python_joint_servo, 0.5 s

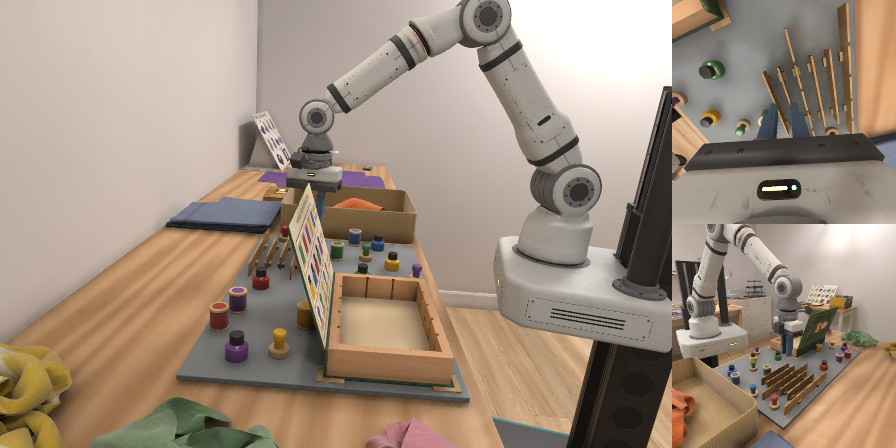R joints -18 32 98 0 51 -72, 581 171 114, -2 0 -100, 100 0 -2, 17. Torso joints 452. Camera 286 1101 402, 24 -93 -29, -96 -27 7
arm.servo_j([-0.315, 0.550, 1.710, 0.006, 0.896, -1.261])
arm.gripper.move(0.017)
torso.move(0.452)

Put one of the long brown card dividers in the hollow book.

arm.servo_j([-0.272, 0.662, 1.647, -0.004, 0.837, -1.527])
